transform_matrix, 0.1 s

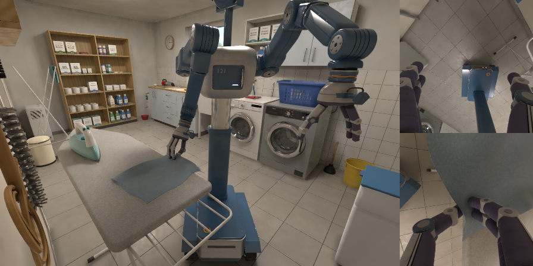R 375 -260 893, 40 -28 -87, 67 -56 49, 5, tips 0 -10 144, 12 10 146, -12 15 147. L 658 226 1111, 0 0 -100, 0 -100 0, 126, tips 0 75 145, 12 -74 147, -12 -74 147. Camera 1152 -136 1296, -94 -1 -34, -1 100 0
right matrix: 0.625 0.670 0.400 0.375 0.780 -0.560 -0.280 -0.260 0.037 0.487 -0.873 0.893; gripper: 0.005; thumb: 0.000 -0.010 0.144; index: 0.012 0.010 0.146; middle: -0.012 0.015 0.147
left matrix: 1.000 0.000 -0.002 0.658 0.000 -1.000 -0.001 0.226 -0.002 0.001 -1.000 1.111; gripper: 0.126; thumb: 0.000 0.075 0.145; index: 0.012 -0.074 0.147; middle: -0.012 -0.074 0.147

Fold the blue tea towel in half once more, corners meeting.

right matrix: 0.633 0.684 0.363 0.375 0.774 -0.574 -0.267 -0.259 0.026 0.450 -0.893 0.895; gripper: 0.000; thumb: 0.000 0.001 0.140; index: 0.012 0.004 0.144; middle: -0.012 0.005 0.144
left matrix: 1.000 0.000 -0.001 0.659 0.000 -1.000 0.000 0.225 -0.001 0.000 -1.000 1.111
